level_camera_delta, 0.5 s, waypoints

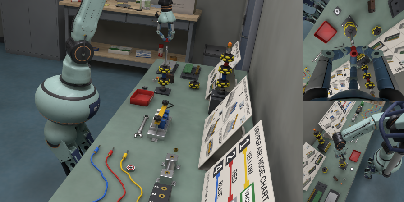R 122 436 1780, 13 99 -1, 99 -13 10, 15, tips 0 -16 146, 15 7 147, -13 8 146. Base. Camera 755, 3 42 91, 100 -8 0

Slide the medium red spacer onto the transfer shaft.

R499543501508500503486t500512494i483491490m514494492 B500500500
